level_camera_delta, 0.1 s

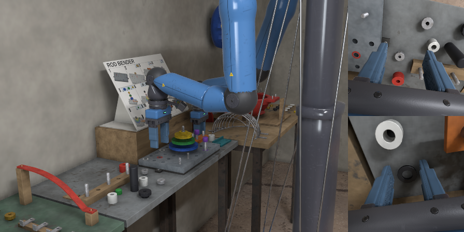R 108 527 1789, 0 100 0, -50 0 -87, 42. L -61 409 1323, 0 100 0, -51 0 -86, 57. Base. Camera 546, -1 23 97, 100 2 0

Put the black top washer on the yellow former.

R500505500500500500500 L500500500 B500500500
